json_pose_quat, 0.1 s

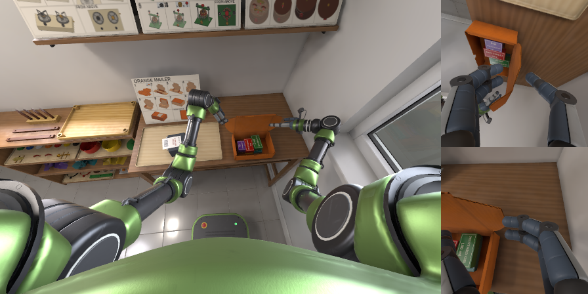R 646 -405 996, 75 16 -64, 21 -98 0, 78, tips 0 -104 126, 12 -8 133, -12 -8 133. L 642 -40 1045, 1 -52 -85, 98 15 -8, 36, tips 0 27 145, 12 -26 146, -12 -26 146. Base. Head -2 60. Camera 99 -4 1665, 50 -2 -87, -3 -100 0
{"right": {"position": [0.646, -0.405, 0.996], "rotation": [0.044, -0.900, -0.094, -0.423], "gripper": 0.078, "thumb": [0.000, -0.104, 0.126], "index": [0.012, -0.008, 0.133], "middle": [-0.012, -0.008, 0.133]}, "left": {"position": [0.642, -0.040, 1.045], "rotation": [0.177, 0.618, 0.738, -0.206], "gripper": 0.036, "thumb": [0.000, 0.027, 0.145], "index": [0.012, -0.026, 0.146], "middle": [-0.012, -0.026, 0.146]}, "base": [0.000, 0.000, 0.000], "head": [-0.034, 1.046]}

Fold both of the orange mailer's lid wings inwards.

{"right": {"position": [0.680, -0.395, 0.978], "rotation": [0.062, -0.891, -0.124, -0.433], "thumb": [0.000, -0.103, 0.126], "index": [0.012, -0.009, 0.133], "middle": [-0.012, -0.009, 0.133]}, "left": {"position": [0.650, -0.053, 1.021], "rotation": [0.172, 0.671, 0.687, -0.220], "thumb": [0.000, 0.026, 0.146]}, "head": [-0.037, 1.044]}
